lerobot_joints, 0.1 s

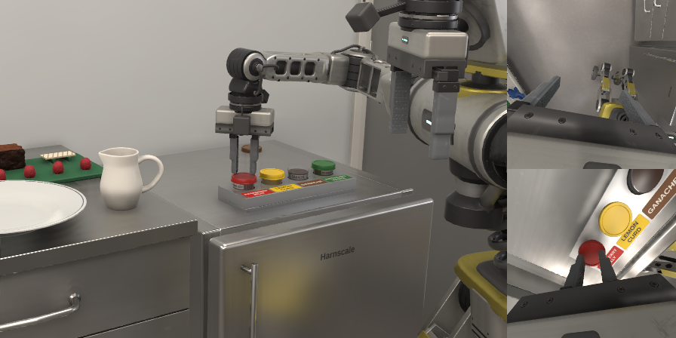R joints 70 90 -64 116 -87 96 -43, 334 -411 72, -1 0 -100, -94 35 1, 26. L joints 12 132 22 113 -37 100 -148, 271 299 310, 0 0 -100, 0 -100 0, 110. Torso joints 346. Base. Camera 632 1137 516, -19 -94 -27, -98 19 3
{"right_j1.pos": 70.1, "right_j2.pos": 90.2, "right_j3.pos": -63.9, "right_j4.pos": 116.3, "right_j5.pos": -87.0, "right_j6.pos": 95.8, "right_j7.pos": -43.1, "right_grip.pos": 24, "left_j1.pos": 11.8, "left_j2.pos": 132.2, "left_j3.pos": 22.0, "left_j4.pos": 113.0, "left_j5.pos": -37.2, "left_j6.pos": 99.7, "left_j7.pos": -148.1, "left_grip.pos": 100, "t1.pos": 345.7, "forward.pos": 0.0, "left.pos": 0.0, "turn_left.pos": 0.0}

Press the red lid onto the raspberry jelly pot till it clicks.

{"right_j1.pos": 69.2, "right_j2.pos": 90.4, "right_j3.pos": -64.6, "right_j4.pos": 116.4, "right_j5.pos": -87.7, "right_j6.pos": 94.4, "right_j7.pos": -43.1, "right_grip.pos": 24, "left_j1.pos": 11.8, "left_j2.pos": 132.2, "left_j3.pos": 22.0, "left_j4.pos": 113.0, "left_j5.pos": -37.2, "left_j6.pos": 99.7, "left_j7.pos": -148.1, "left_grip.pos": 100, "t1.pos": 345.7, "forward.pos": -0.1, "left.pos": 0.0, "turn_left.pos": 0.0}
